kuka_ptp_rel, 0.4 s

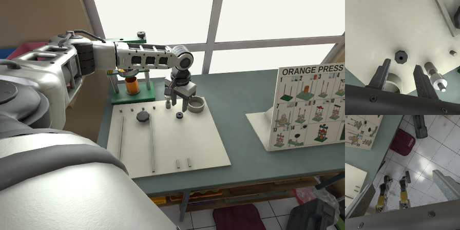R joints 124 33 -109 73 -63 99 -143, 505 -211 407, 0 0 -100, 0 -100 0, 110. L joints 66 57 -81 86 78 -78 30, 468 341 78, 0 0 -100, 0 100 0, 45. Torso joints 468. Base. Head 41 48. Camera 99 52 539, 50 44 -74, 66 -75 0

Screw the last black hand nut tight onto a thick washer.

L: PTP_REL {A1 -0.41, A2 -0.65, A3 -0.18, A4 -0.67, A5 -0.23, A6 0.48, A7 1.19}
